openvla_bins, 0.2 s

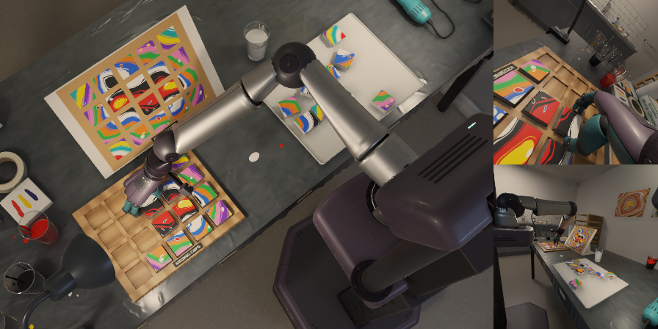R -262 101 1468, 0 33 94, -79 58 -20, 57, tips 14 14 124, 24 86 125, 7 85 125, -10 43 56, -22 42 51. Base. Camera 1448, 0 -34 -94

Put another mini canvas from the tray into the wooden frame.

128 128 126 128 128 128 163 128 128 128 128 128 128 128 128 128 128 128 128 128 128 128 128 128 128
